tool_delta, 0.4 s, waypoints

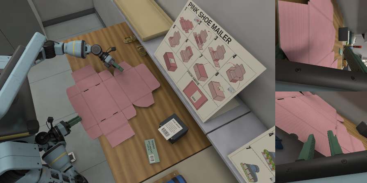R -346 1038 492, 76 13 64, 55 -66 -51, 30. L -111 1020 837, 77 41 -48, 9 -83 -56, 110. Base. Camera 1905, 0 84 55, 100 0 0

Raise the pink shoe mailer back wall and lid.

R511502570499473567503 L500500500 B500500500
